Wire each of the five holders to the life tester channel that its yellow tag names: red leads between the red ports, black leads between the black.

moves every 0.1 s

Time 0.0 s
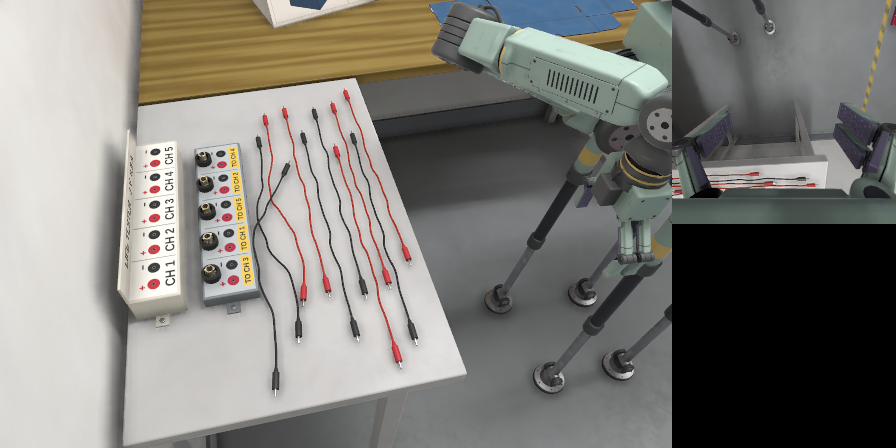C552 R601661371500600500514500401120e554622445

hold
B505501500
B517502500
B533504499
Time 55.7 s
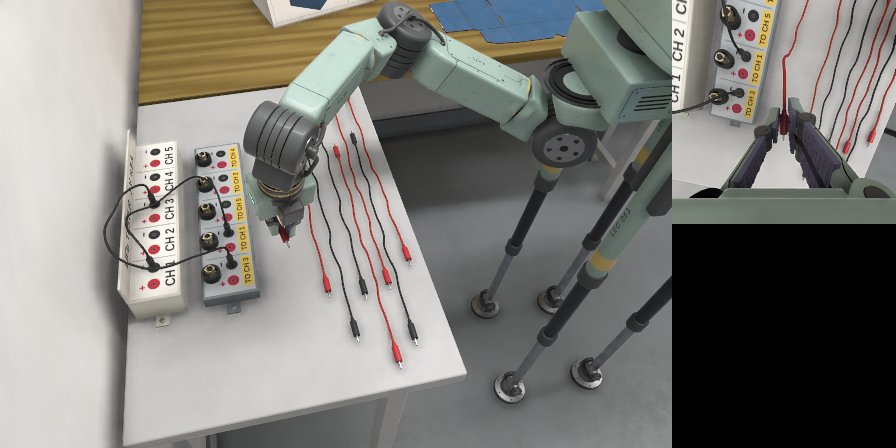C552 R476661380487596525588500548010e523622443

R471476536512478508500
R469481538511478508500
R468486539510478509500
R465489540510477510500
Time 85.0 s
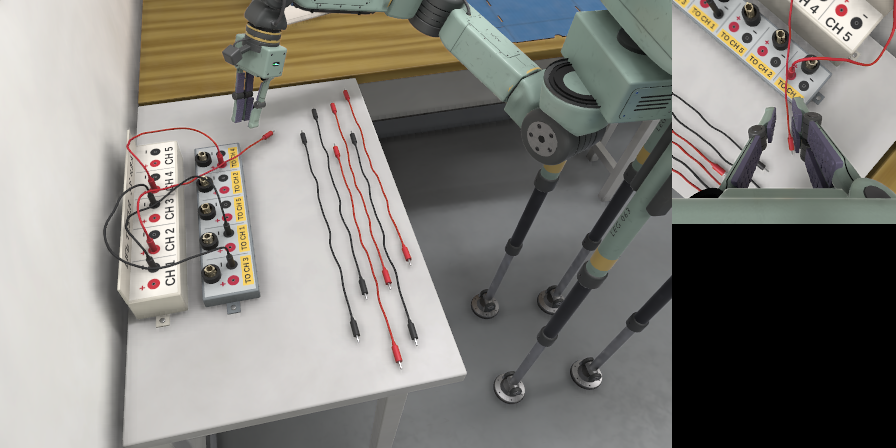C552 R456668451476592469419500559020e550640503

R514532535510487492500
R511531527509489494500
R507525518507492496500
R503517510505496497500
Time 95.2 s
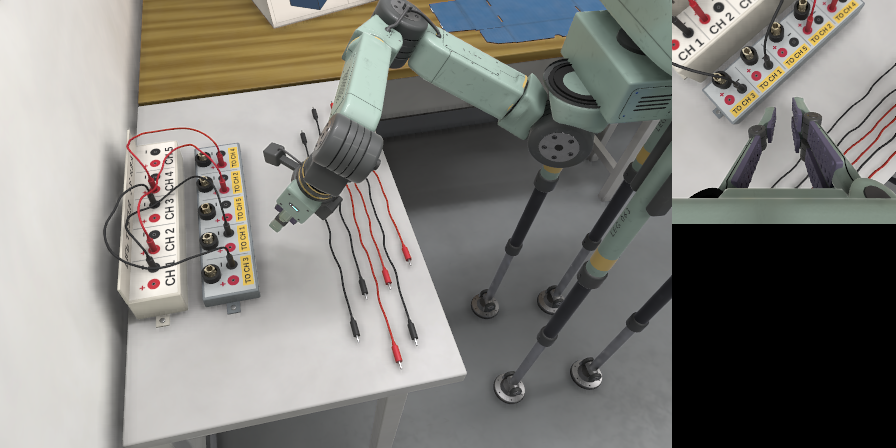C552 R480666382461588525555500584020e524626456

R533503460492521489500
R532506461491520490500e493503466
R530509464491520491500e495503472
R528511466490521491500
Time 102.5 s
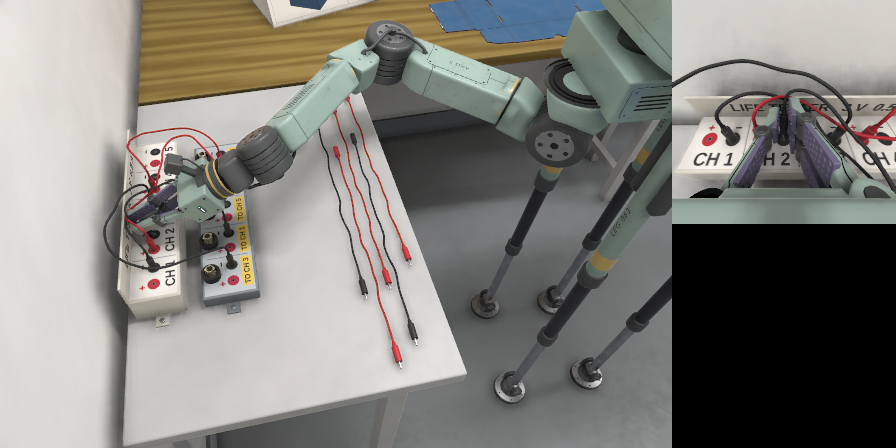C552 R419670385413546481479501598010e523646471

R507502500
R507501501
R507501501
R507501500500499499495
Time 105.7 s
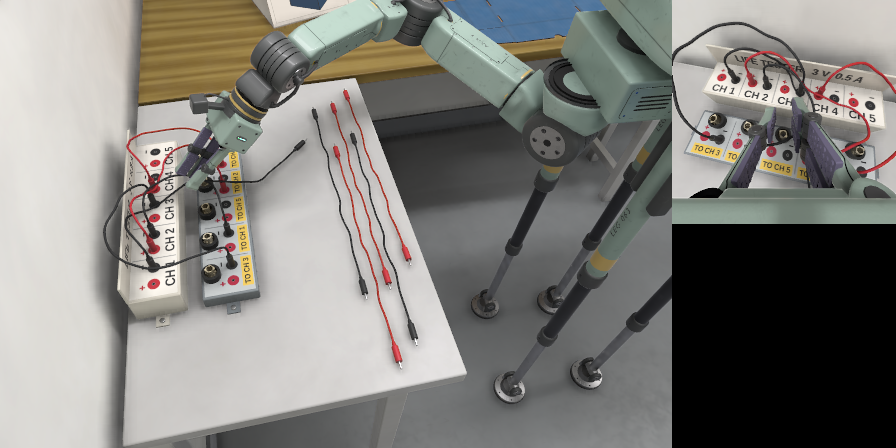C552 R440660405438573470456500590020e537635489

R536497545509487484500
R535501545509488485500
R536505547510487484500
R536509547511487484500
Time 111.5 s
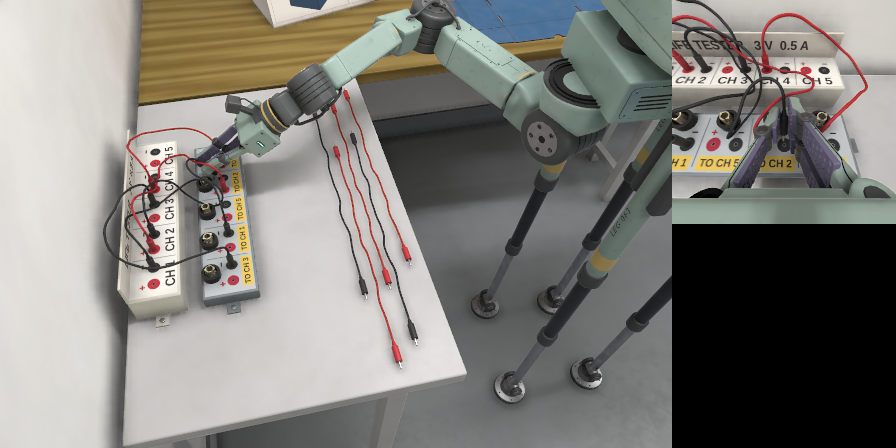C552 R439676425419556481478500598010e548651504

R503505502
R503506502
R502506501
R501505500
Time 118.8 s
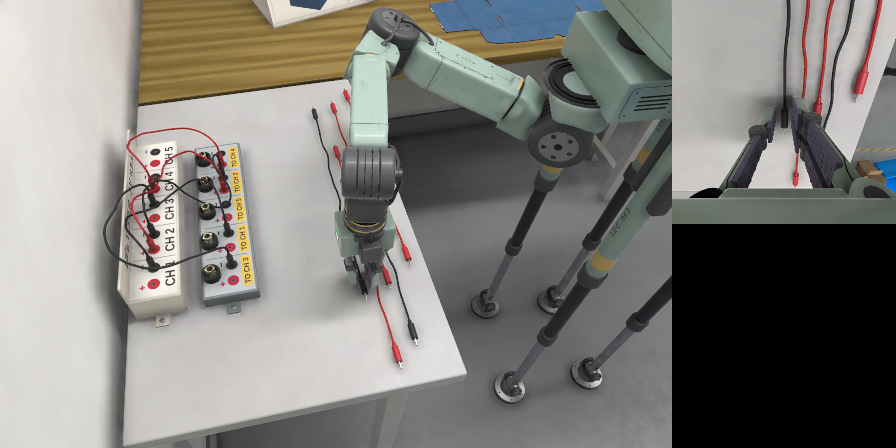C552 R511687370500600500597500523020e522633460

R500511500
R500507500
R500504500
hold
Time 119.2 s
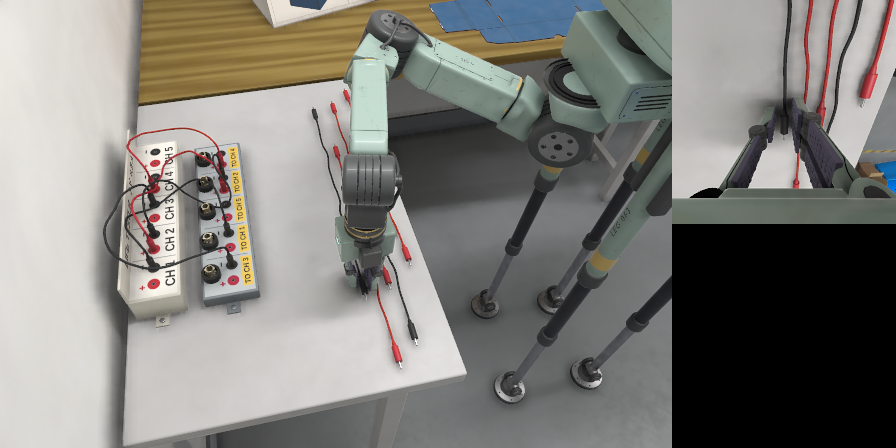C552 R511689370500600500597500523020e522635460

hold
R500500500500500500489
hold
hold
hold
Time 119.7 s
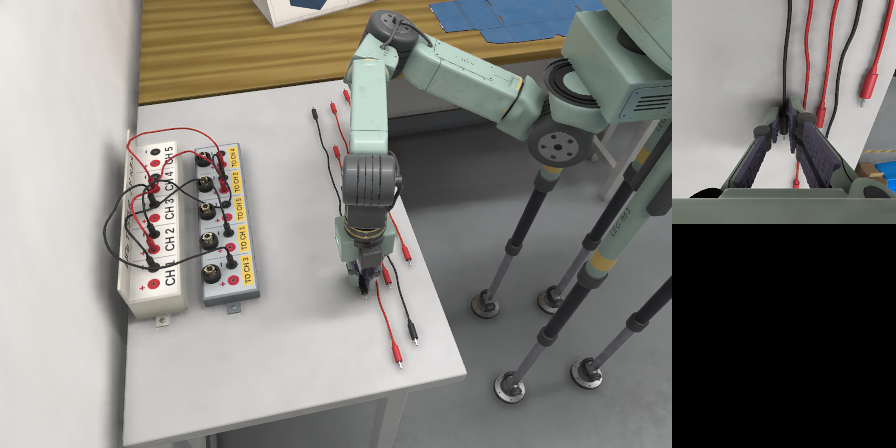C552 R511689370500600500597500523011e522635460

hold
hold
R500500500500500500497
hold
hold
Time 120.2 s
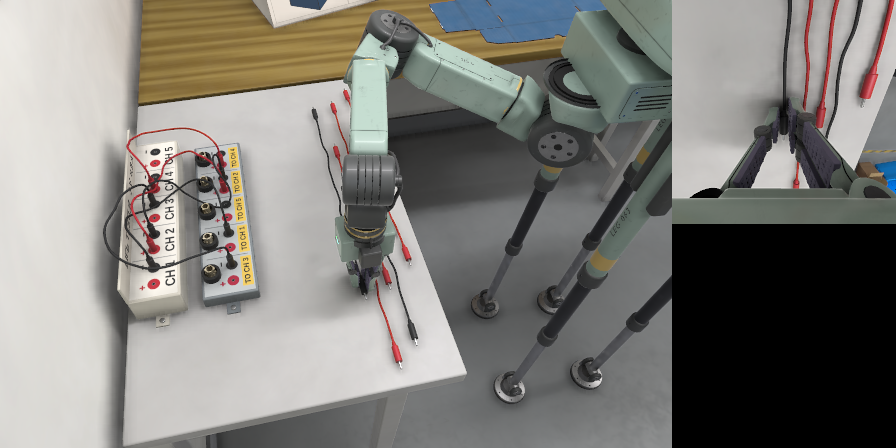C552 R511689370500600500597500523010e522635460

hold
hold
R500497500
R500493500501499500500
R498483502503496500500
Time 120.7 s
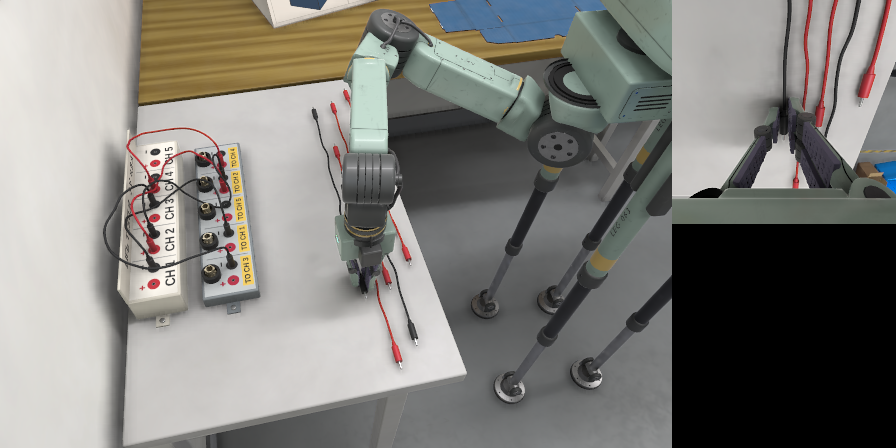C552 R511688370500600500597500523010e522634460

R496473504505492501500
R492462509509487503500e504481489
R487458515511484505500
R481457522512481506500
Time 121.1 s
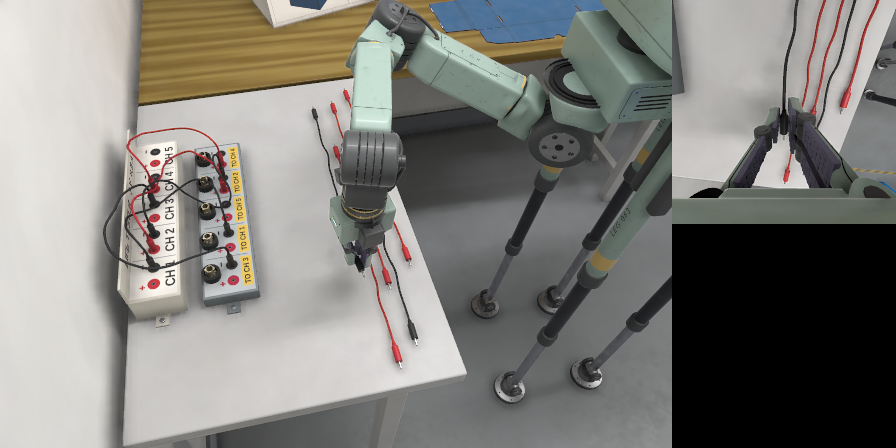C552 R507674374495599511592500540010e524626456

R475460528513480506500
R469466534512480507500
R465471538511480508500
R462477541511481509500
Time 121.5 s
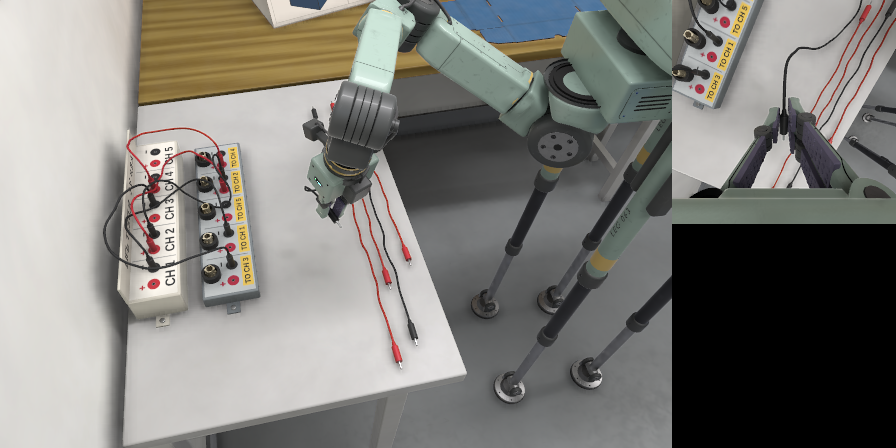C552 R495659388480595524576500565010e529618459

R461482540510482510500
R458487540509482510500
R457491540508482510500
R455495539507482511500
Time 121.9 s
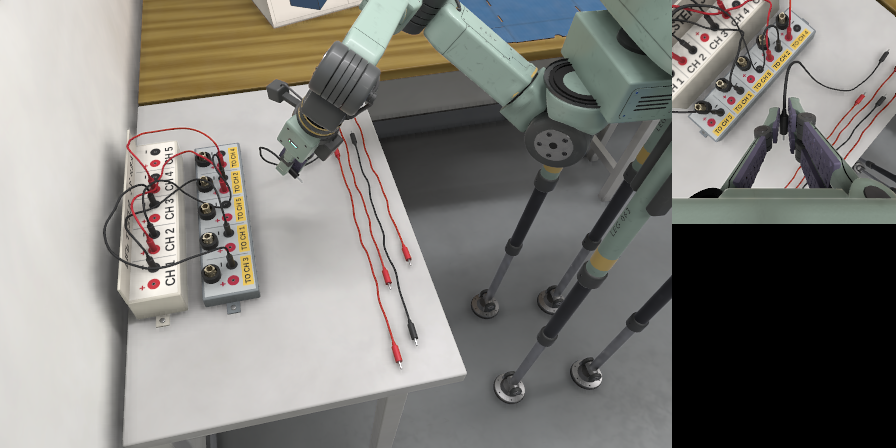C552 R477652405460587528557500582010e534617470

R452498539506482512500
R451501536505482512500e510518533
R449504534505481512500e503535533
R448508528504480513500e502540531
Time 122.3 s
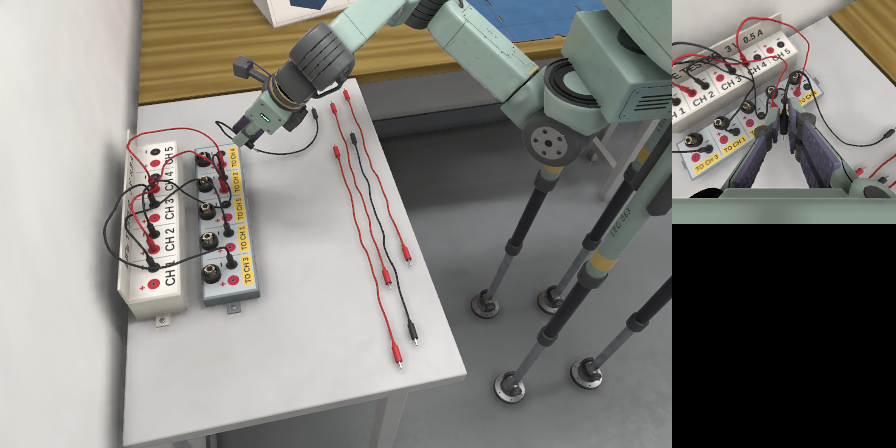C552 R457652420440577521533500594010e537625483

R447512523503480514500
R447515514502479516500
R447519505501478516500
R450523495500479515500
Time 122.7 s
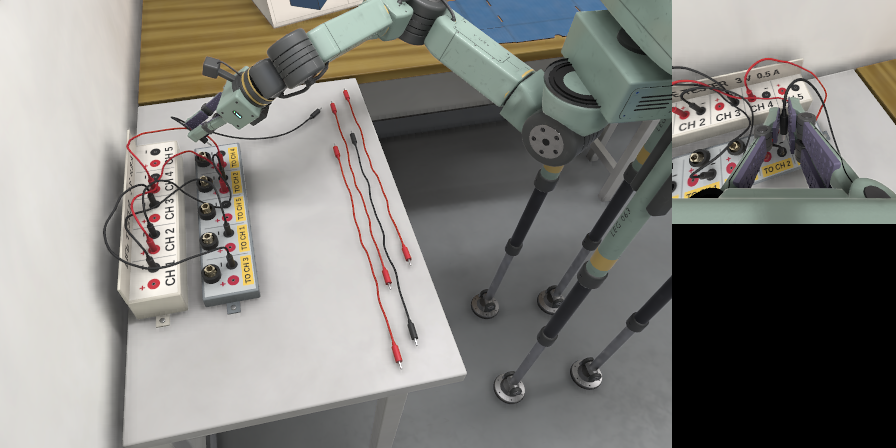C552 R434658427422562503504500600010e539640493

R455523486499480514500
R461520482498484512500
R466516482498488509500
R473511485498493505500
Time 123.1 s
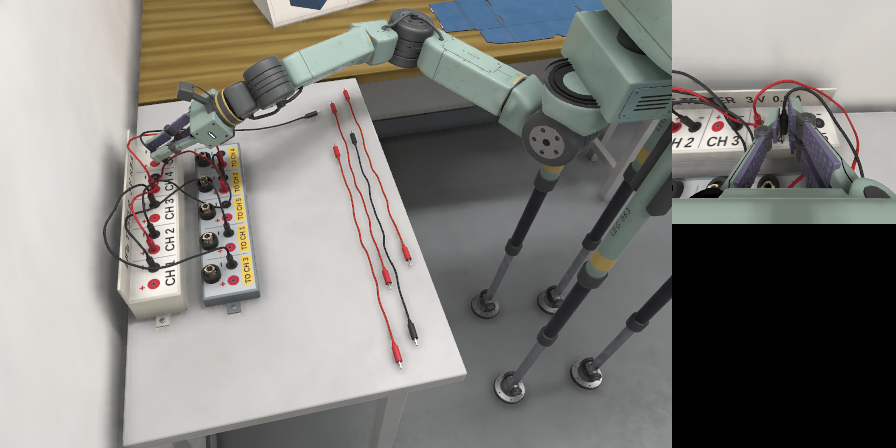C552 R417666422414549484481499598010e535653492

R478508490
R485505493499499501500
R491503495
hold
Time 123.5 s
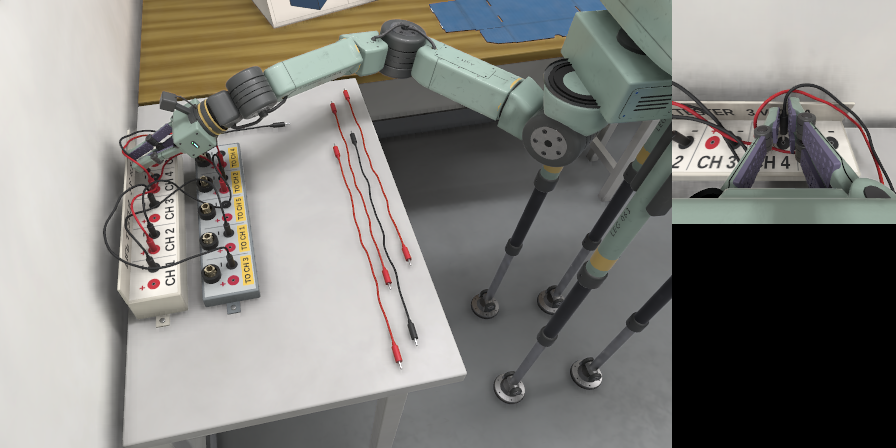C552 R410668419414547481478500598010e531655487

hold
hold
R501502500
R502504500499500500500
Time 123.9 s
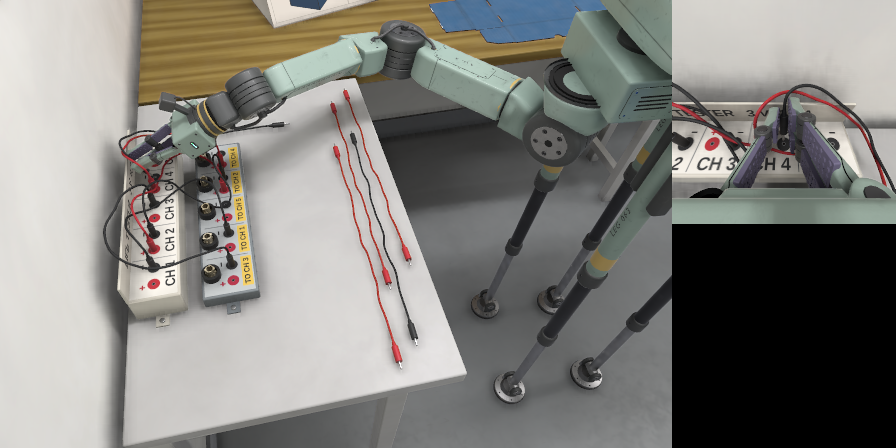C552 R410668419414547481478500598010e531655487

R502506500
R502506500
R502505500
hold
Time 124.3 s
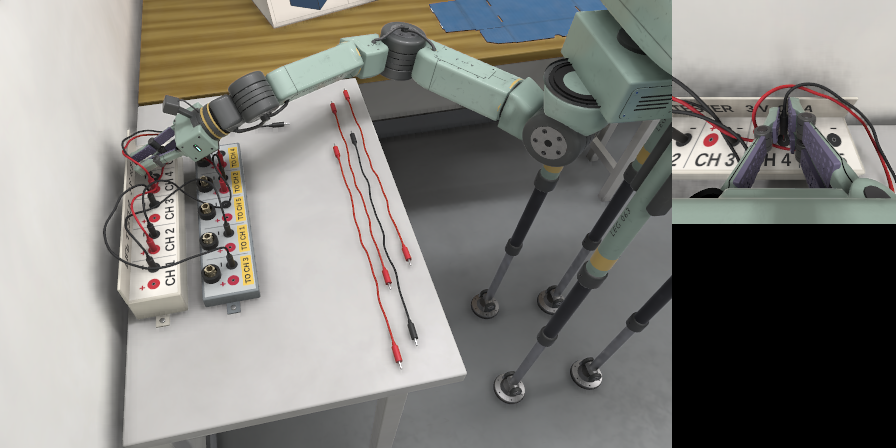C552 R411670419413546481479500598010e532657488

R503504500
R505503500
R507503501
R508502500
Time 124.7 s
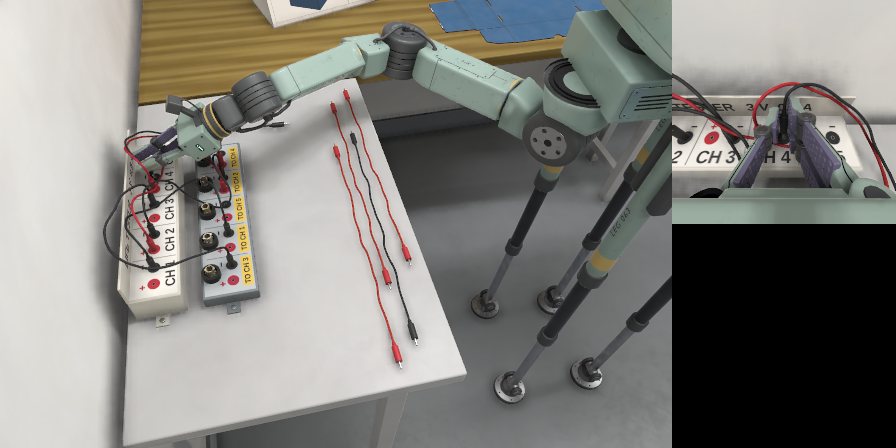C552 R412669419413546481479500598010e532657489

R508502500
R507503500500500498495
R504505499
R501506499
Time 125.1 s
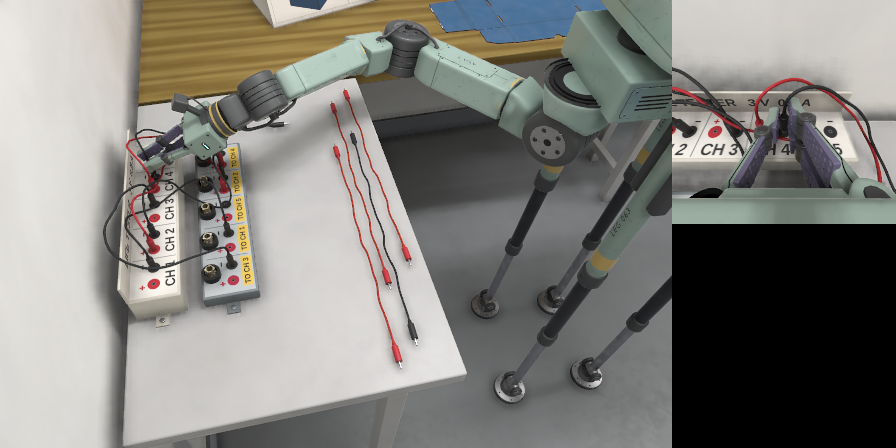C552 R414669420413546481479500598010e534657491

R500507499
hold
hold
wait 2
R500501499
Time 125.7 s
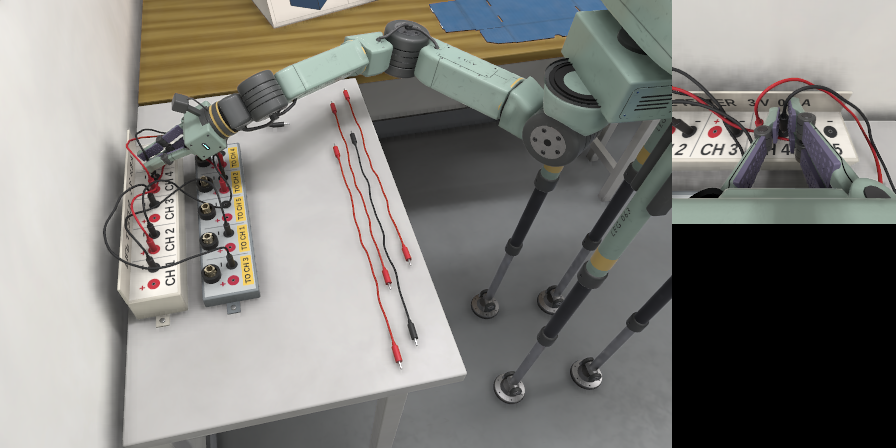C552 R414669420413546481479500598010e534657491

R500497499
R500496499
R499497500
hold
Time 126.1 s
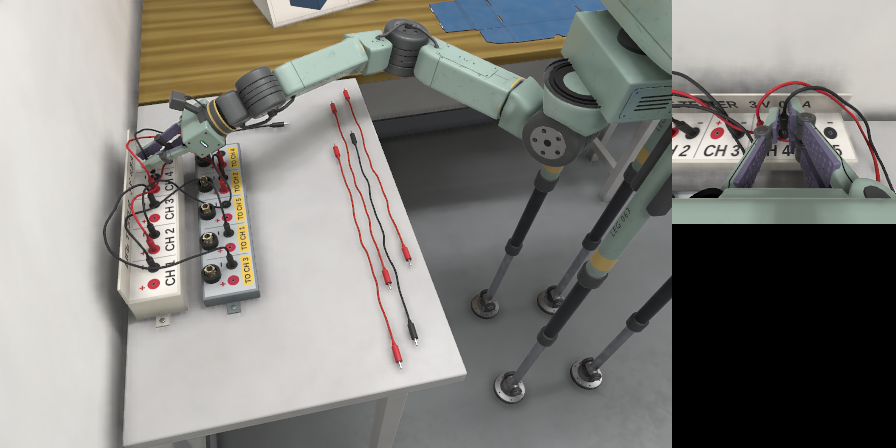C552 R414668420414547481479501598010e533656490

hold
R500500499
hold
hold
R500501501
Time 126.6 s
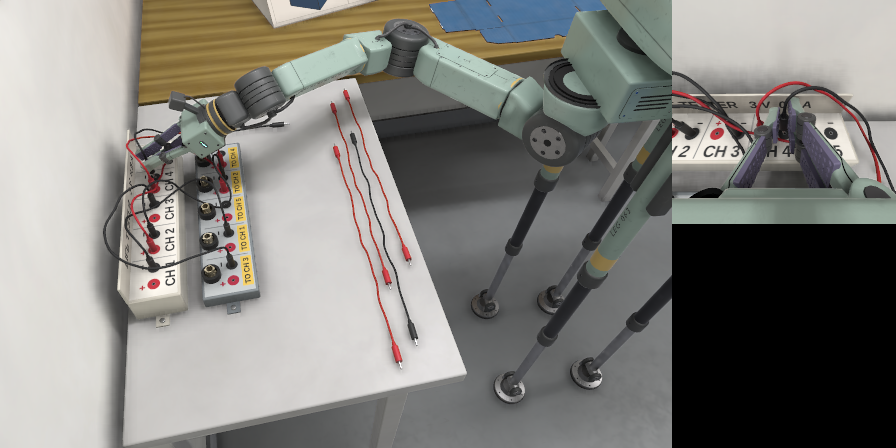C552 R414668419414547481479501598010e533656490

R500502501
R500504500
R500505500
R500506500e501499501
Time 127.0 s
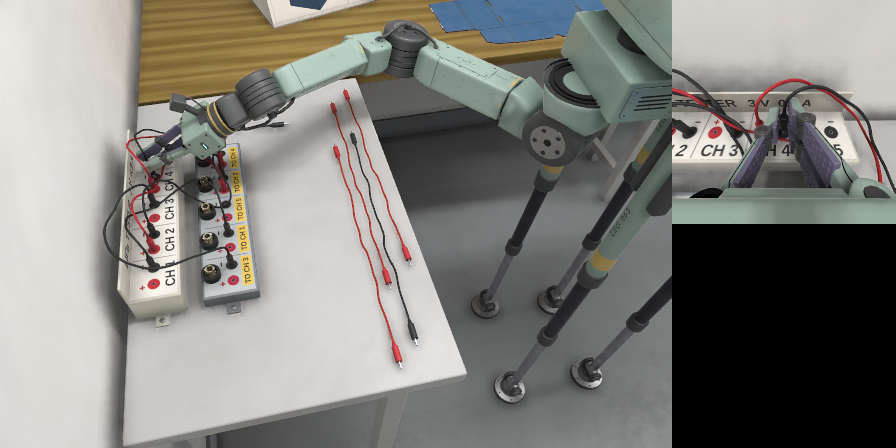C552 R414669420414547481479500598010e533657490

R500508500
hold
R500503499
hold
hold
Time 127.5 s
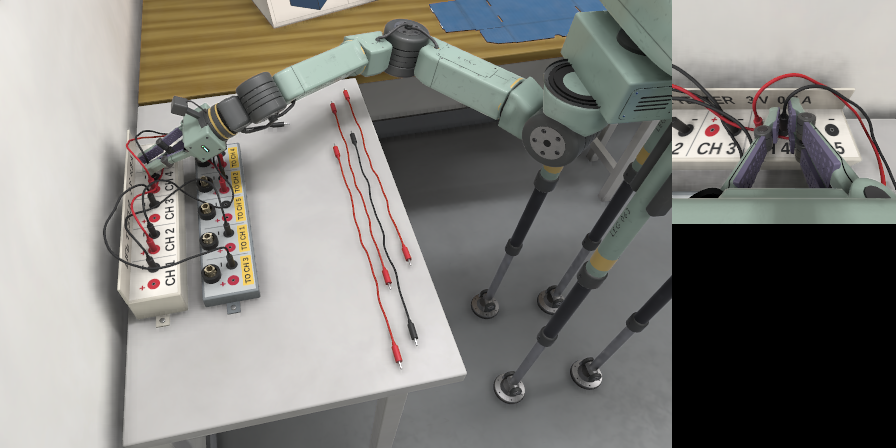C552 R414671420414547481479500598010e533656491

R500506499
R500510499
R500513499
R500515499
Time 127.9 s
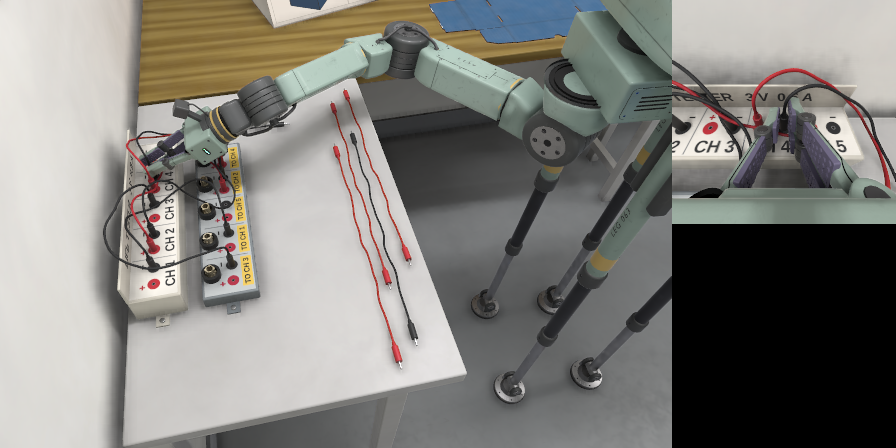C552 R414672420413546481479500598010e534658491

hold
R499512499
hold
hold
R499506499
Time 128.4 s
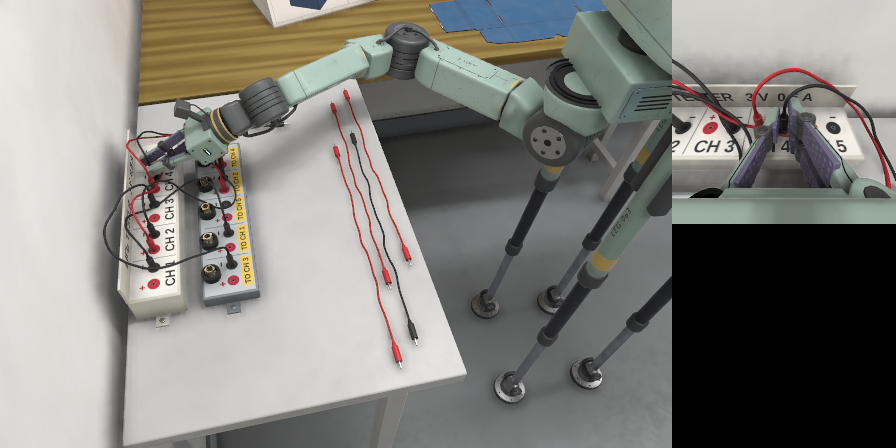C552 R414672420413545481479500598010e534658491

R499501499500499498510
R499500499500499498507
R499500500500500499500
hold
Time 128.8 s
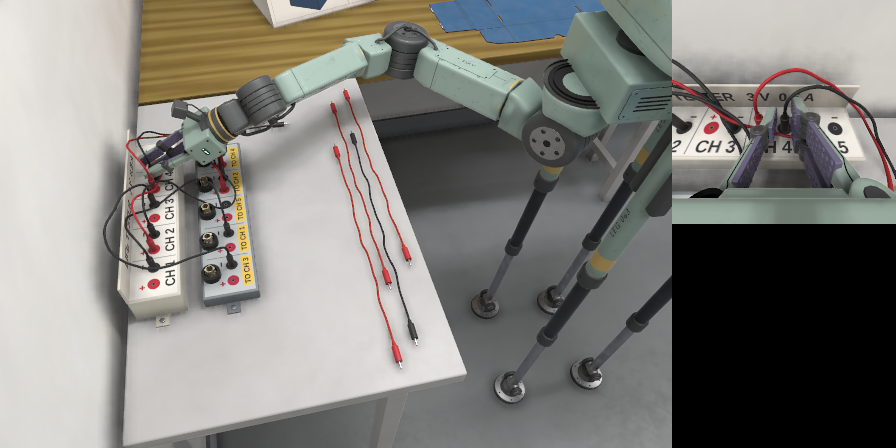C552 R414672419414547481478500598017e533657491

R501499501
R502498501
R505495502
R510489504500500497500
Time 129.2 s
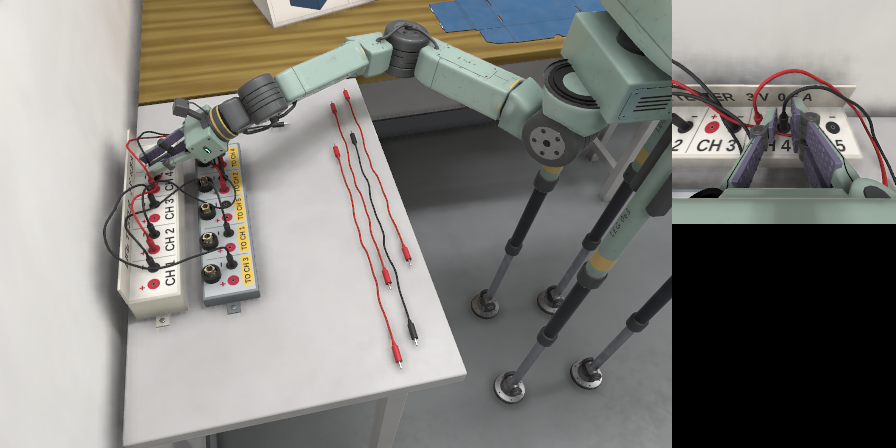C552 R415671420414547481478500598017e534657491

R515483508501500494503
R520479516502501489500
R525479524503502484500
R529482530504501481500
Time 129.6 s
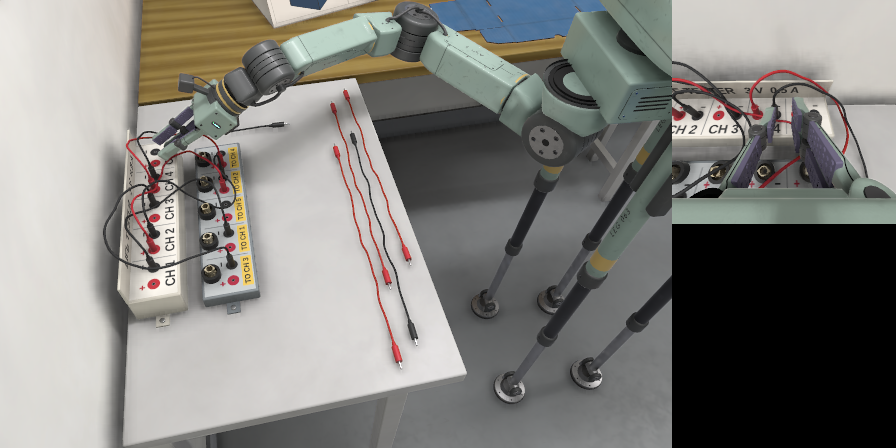C552 R423663426421560484480501598020e538647494

R533486535505501479500
R535490539504501477500
R537495540504501477500
R537501541504502478500
